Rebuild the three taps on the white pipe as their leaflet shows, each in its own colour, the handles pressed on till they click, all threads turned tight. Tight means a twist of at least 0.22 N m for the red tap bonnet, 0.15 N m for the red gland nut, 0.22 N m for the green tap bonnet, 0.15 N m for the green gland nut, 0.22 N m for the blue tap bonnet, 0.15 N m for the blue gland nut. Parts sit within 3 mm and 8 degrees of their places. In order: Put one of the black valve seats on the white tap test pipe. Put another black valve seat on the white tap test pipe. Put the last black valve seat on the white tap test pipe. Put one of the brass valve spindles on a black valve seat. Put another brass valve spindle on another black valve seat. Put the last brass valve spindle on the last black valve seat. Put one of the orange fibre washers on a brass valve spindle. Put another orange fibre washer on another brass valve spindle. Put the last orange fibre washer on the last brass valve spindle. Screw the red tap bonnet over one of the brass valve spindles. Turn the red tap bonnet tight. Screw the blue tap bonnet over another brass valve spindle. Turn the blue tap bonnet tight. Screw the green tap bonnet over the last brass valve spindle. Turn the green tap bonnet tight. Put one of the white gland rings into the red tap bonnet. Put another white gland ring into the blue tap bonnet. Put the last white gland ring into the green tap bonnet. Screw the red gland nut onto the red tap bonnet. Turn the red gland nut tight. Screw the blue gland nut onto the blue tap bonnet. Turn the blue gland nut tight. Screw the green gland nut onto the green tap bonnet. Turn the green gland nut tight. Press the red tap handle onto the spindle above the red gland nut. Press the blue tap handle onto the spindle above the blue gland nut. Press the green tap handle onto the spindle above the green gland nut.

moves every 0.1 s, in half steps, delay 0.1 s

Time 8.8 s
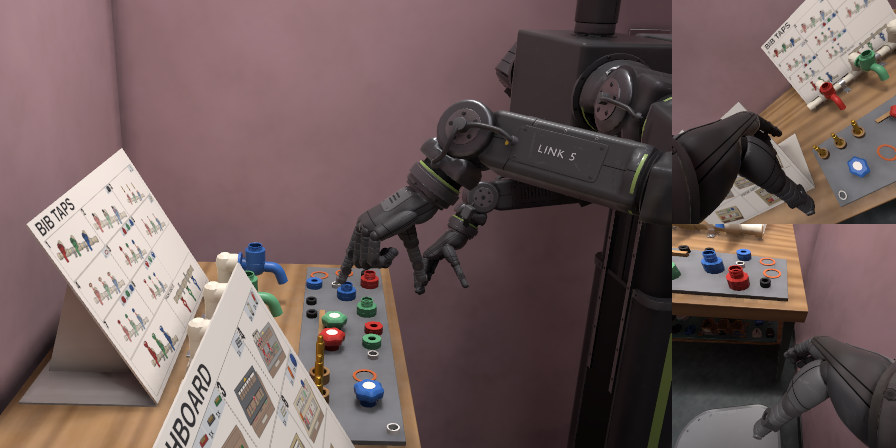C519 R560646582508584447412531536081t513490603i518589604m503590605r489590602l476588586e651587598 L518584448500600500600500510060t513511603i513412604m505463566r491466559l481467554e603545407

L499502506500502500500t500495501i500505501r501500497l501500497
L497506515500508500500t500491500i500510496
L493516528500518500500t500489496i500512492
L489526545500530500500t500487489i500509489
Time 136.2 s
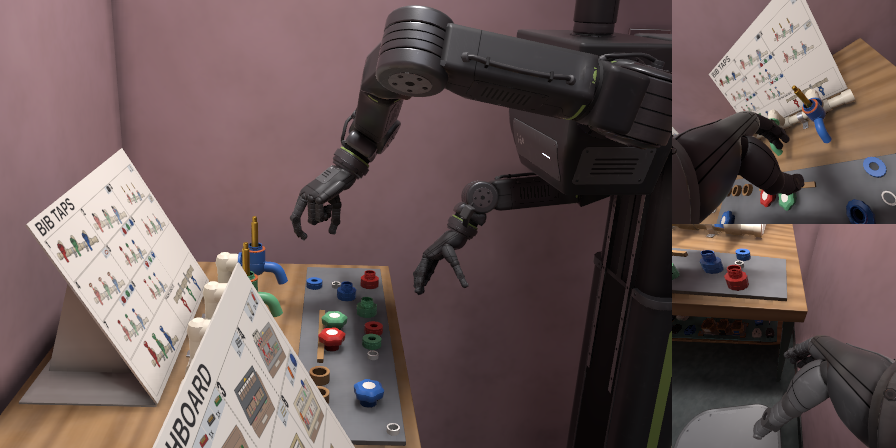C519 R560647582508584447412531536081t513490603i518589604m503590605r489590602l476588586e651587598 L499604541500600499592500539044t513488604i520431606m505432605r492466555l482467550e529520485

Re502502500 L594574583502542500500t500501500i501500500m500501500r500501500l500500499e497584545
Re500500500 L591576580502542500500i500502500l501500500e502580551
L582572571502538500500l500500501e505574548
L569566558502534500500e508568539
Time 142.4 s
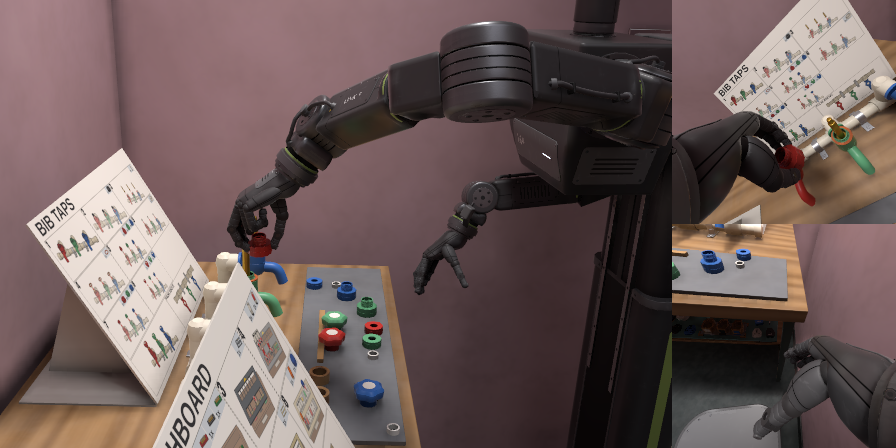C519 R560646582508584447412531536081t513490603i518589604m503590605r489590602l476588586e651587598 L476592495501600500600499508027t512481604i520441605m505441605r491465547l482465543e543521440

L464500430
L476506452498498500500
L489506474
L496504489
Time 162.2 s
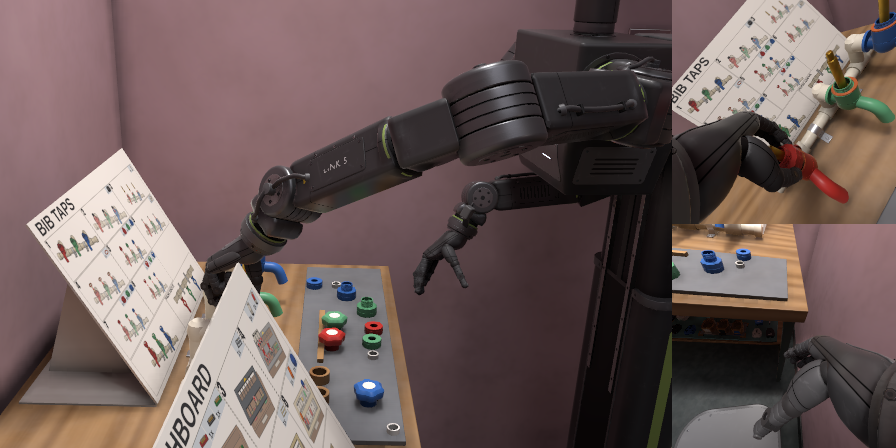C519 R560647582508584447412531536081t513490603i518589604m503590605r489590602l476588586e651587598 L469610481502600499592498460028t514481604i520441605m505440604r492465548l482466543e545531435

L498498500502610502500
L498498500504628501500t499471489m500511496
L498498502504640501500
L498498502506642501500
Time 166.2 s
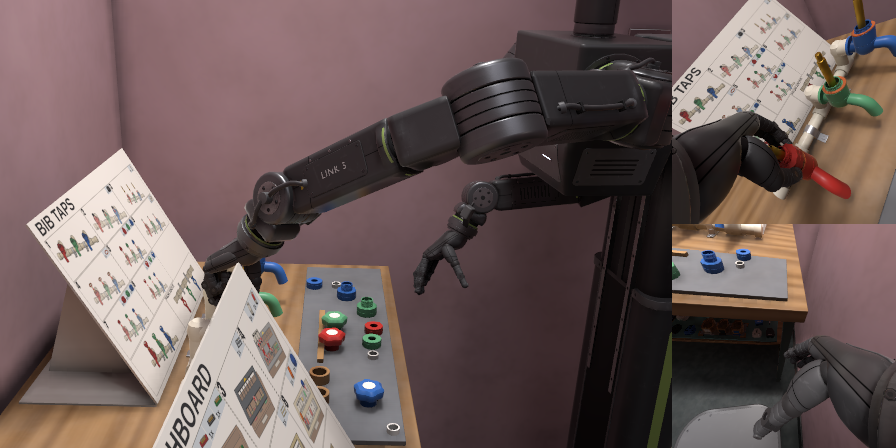C519 R560646582508584447412531536081t513490603i518589604m503590605r489590602l476588586e651587598 L469610481502600499586498450027t514481604i520441605m504441604r492465548l482465543e545532435

L498498500502622502500t500471489r499499499
L498498502504638501500
L498498502504644501500
L501498504506618501500
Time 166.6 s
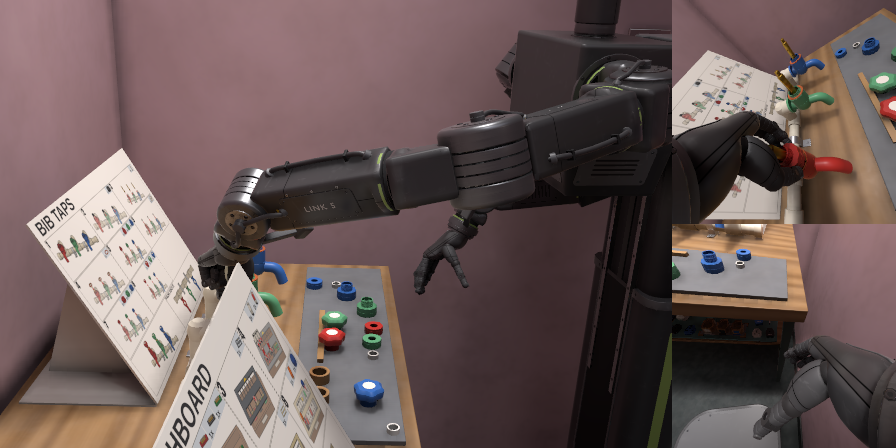C519 R560646582508584447412531536081t513490603i518589604m503590605r489590602l476588586e651587598 L469610480501600497540497408027t516480604i521440605m504441605r491464547l482465543e543546439

L503498505506574501500t498474491
Lt498487497i499508498m500505498
L503500504502510500500t501500500i500499500m500501500
L500500502500474500500t500501500m500499500e514490467
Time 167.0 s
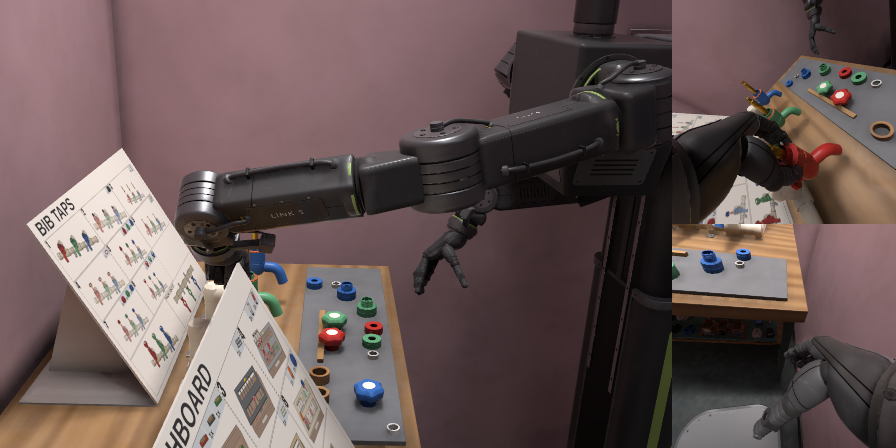C519 R560646582508584447412531536081t513490603i518589604m503590605r489590602l476588586e651587598 L469610480500600500490500401028t516480604i521440605m504440605r491464547l482465543e535550454

L500500502500430500500t500501500i500498500m500498500
L502498502500390500500t499501500i500498500m500497500
L504498501500364500500t499501500i500497500m500496500e562448390
L507496503502364502500t500501499m500499500
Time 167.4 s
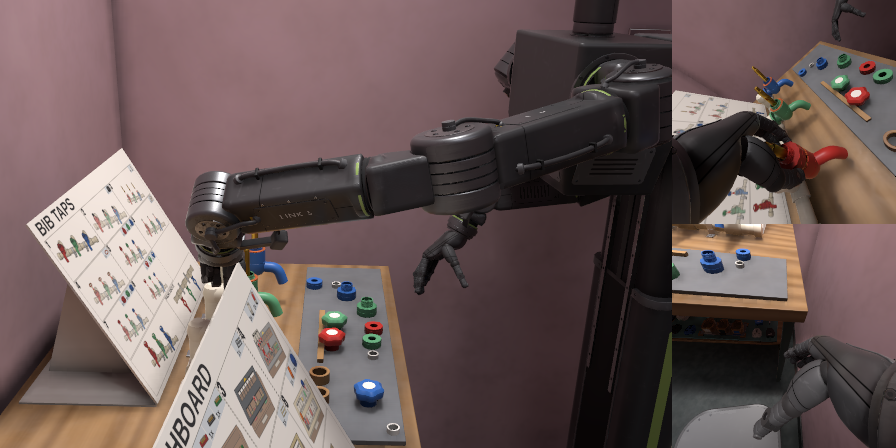C519 R560647582508584447412531536081t513490603i518589604m503590605r489590602l476588586e651587598 L468610480500600498518498402033t516484605i521438605m504438605r491464547l482465543e540548444

L507496505505380503500i500499500m500501500
L507496505507396505500t500502500i500501500r500500501l500500501
L505496505505406503500e497430505
L505496505504406501500e497468505
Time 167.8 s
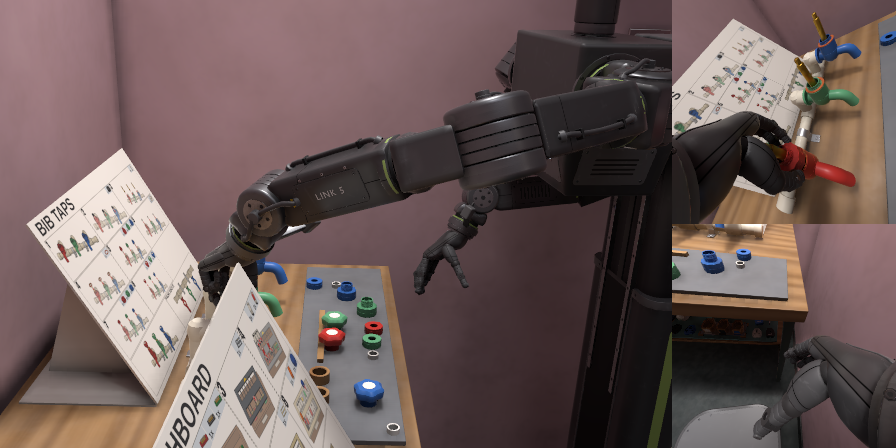C519 R560646582508584447412531536081t513490603i518589604m503590605r489590602l476588586e651587598 L468610480501600498578498437036t516485604i521436605m504438605r491464547l482465543e545536434

L503496504502402502500t499500500m500499500r500500501l500500501e498514500
L500496500501392504500t498499500i499500500r500500501l501502503
L498496498499376504500m501500500r500500501
L498494498499362504500t498496500i499505500m501500500r500502507l501502506e462522553
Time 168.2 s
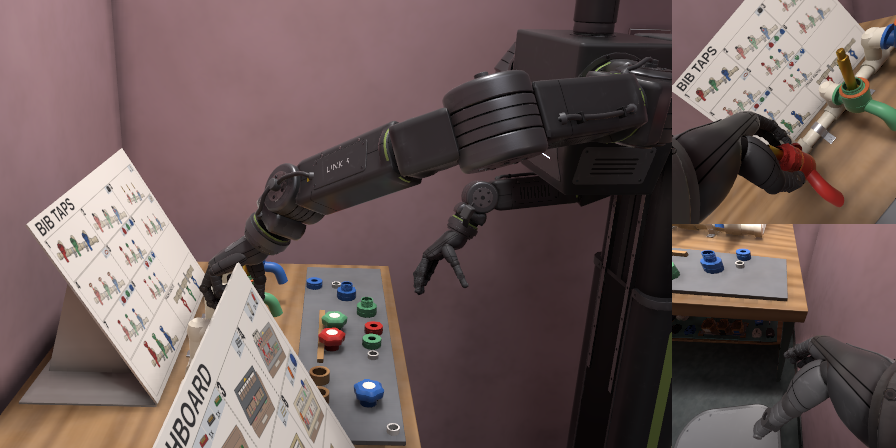C519 R560646582508584447412531536081t513490603i518589604m503590605r489590602l476588586e651587598 L469610481502600500599498486037t515486604i521436605m504437605r491464549l481465545e545534435

L498496500498354502500t499495500e447514580
L500496502498368502500i500506500e444498589
L502496502496410501500t500498500i500502500m500501500
Lt502486497i499507498m500506498r500500499l500500499
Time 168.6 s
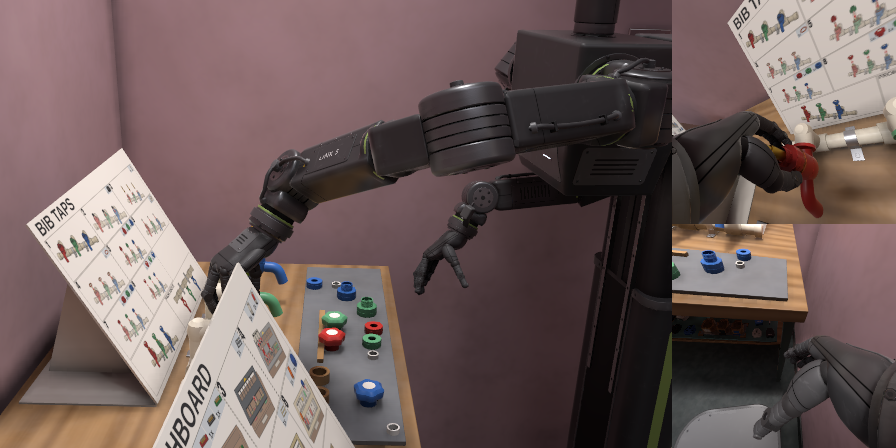C519 R560646582508584447412531536081t513490603i518589604m503590605r489590602l476588586e651587598 L469610481500600501581499558033t512484604i520440606m505437605r491466555l482467550e538537444

L504498499498482500500t504475493i498512496m499511497r500500497l500500498
Lt505470490i498515495m499513496l501500498
Lt505472490l501500498
Lt504471490i498516496r500500498l501499498
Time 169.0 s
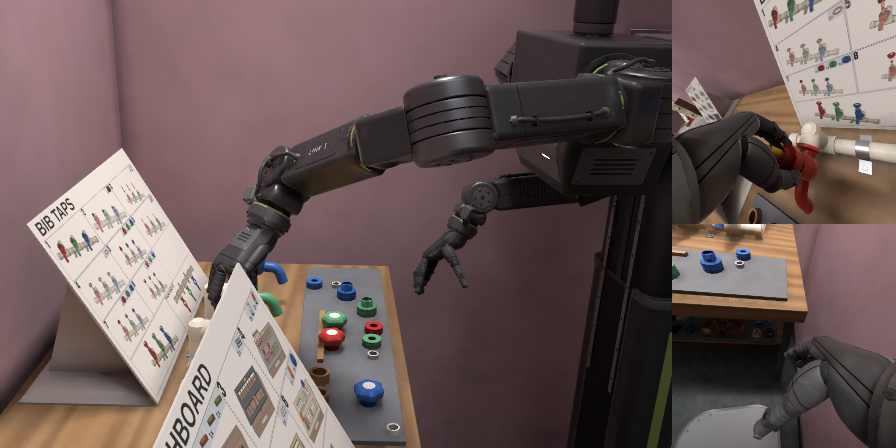C519 R560646582508584447412531536081t513490603i518589604m503590605r489590602l476588586e651587598 L469610481500600500568500574028t512482604i520441605m505440604r491466553l482467549e536536449

L502498500500502500500i498516495m500512496r500500498l501500498
L500498500500538500500r500500498l500500498
L500498500500582500500r500500498l500500498e530484447
L500498500500622500500
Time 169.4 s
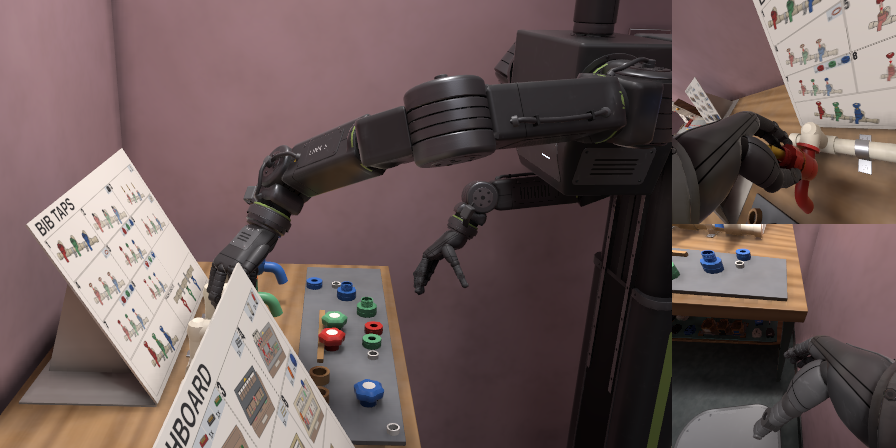C519 R560646582508584447412531536081t513490603i518589604m503590605r489590602l476588586e651587598 L469610481500600500571500571028t513481604i521441605m504440604r491466551l483467547e536536448

L502498500500640500500r500499498l500499498e549476427
L502498500500636500500
L502498500500624502500
L502498500502612502500
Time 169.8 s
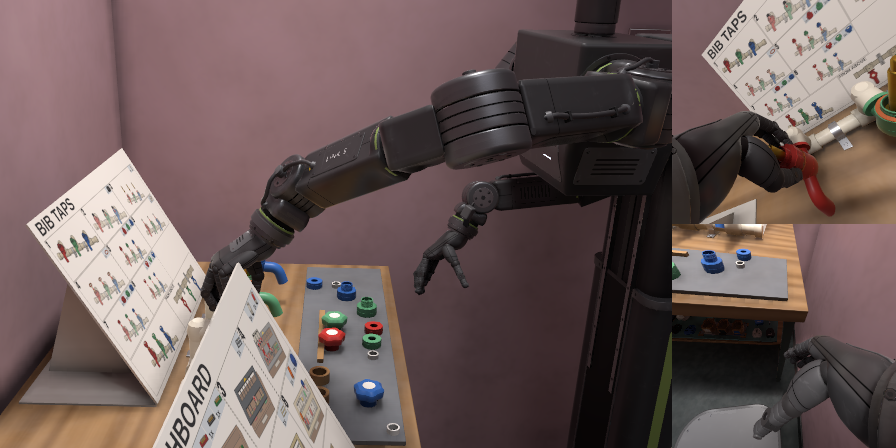C519 R560646582508584447412531536081t513490603i518589604m503590605r489590602l476588586e651587598 L469610481501600500600499509027t514482604i521442605m504441604r492466549l482466544e543533438

L500496500502604502500r500499499l500499499
L498496500503598504500
L498496500503594504500
L498498500502606502500
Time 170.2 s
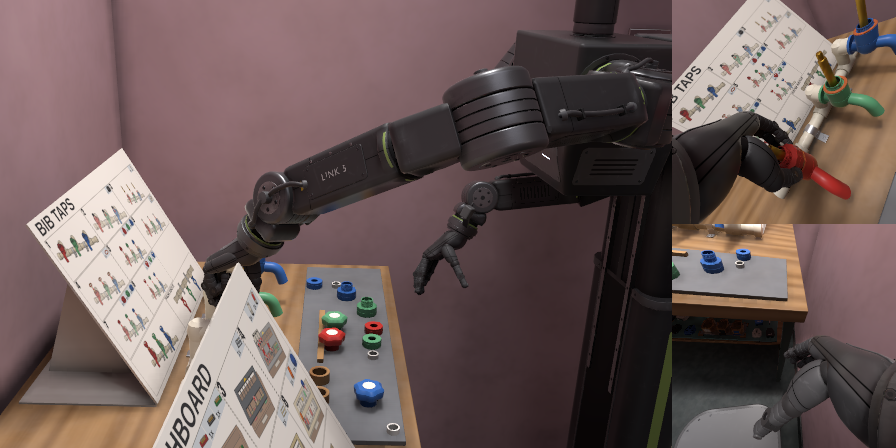C519 R560646582508584447412531536081t513490603i518589604m503590605r489590602l476588586e651587598 L469610481502600499587498450027t514481604i521441605m504441604r492465548l482465543e545533434

L498498502502624502500t500471489i497516495r500499499
L500498502504638501500
L500500502506644501500t498471490i497517495m501510497
L501500504506618501500
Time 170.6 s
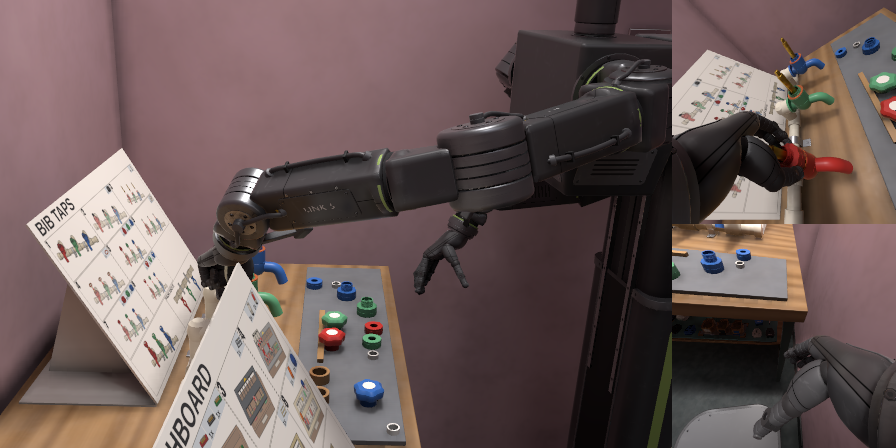C519 R560646582508584447412531536081t513490603i518589604m503590605r489590602l476588586e651587598 L469610480501600497540497408027t517481604i520441605m504441604r492464547l482465543e543546439

L503498504506574501500t498474491
L503500504t498487497i499509498m500505498
Lt500501500i499500500m499500500
L500502502500476500500i500499500m499499500e512492469
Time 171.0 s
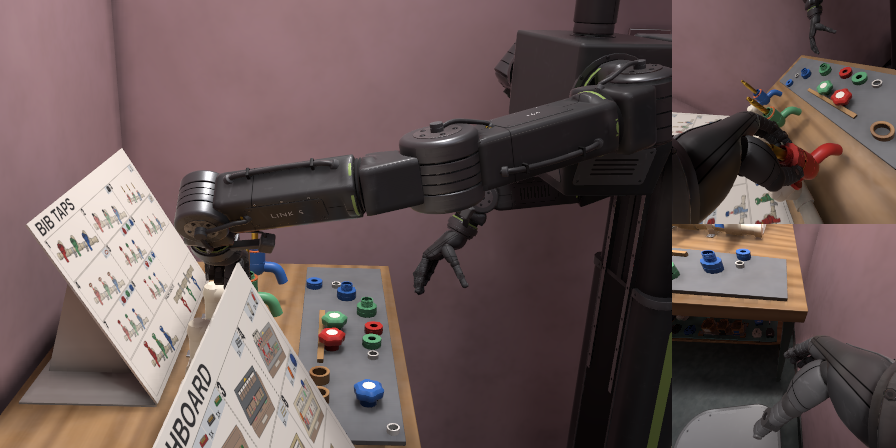C519 R560646582508584447412531536081t513490603i518589604m503590605r489590602l476588586e651587598 L468610480500600500490500400027t517480604i521440606m505441605r492464547l482465543e535551454

L500500502500430500500t500501500i500498500m499499500
L502500500500388500500t500501500i500498500m500498500
L506498499500364500500t500502500i500497500m500497500e568454382
L507496503505364503500m500499500e549428417
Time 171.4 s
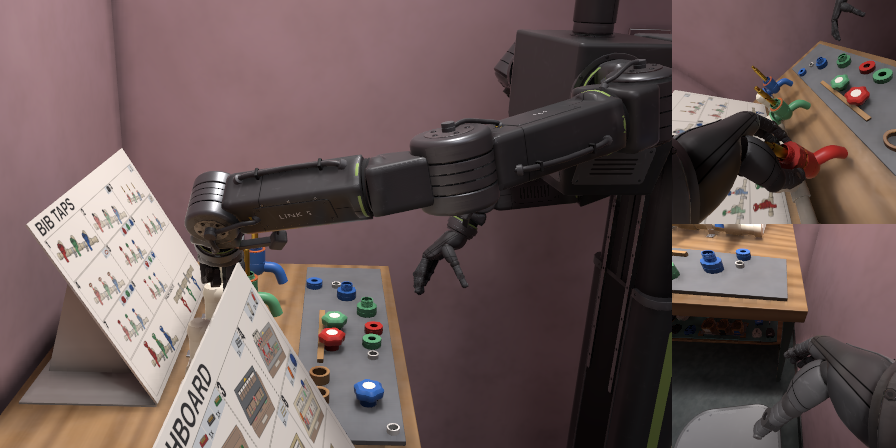C519 R560647582508584447412531536081t513490603i518589604m503590605r489590602l476588586e651587598 L468610480500600498519498402033t517484604i521437606m504439605r492464547l482465543e539549444

L507494505505380505500
L507496507507396505500t498501500i500501500r500500501l500501503
L507498505504406501500m501500500e495426507
L505498505504406499500t498500500e499466504
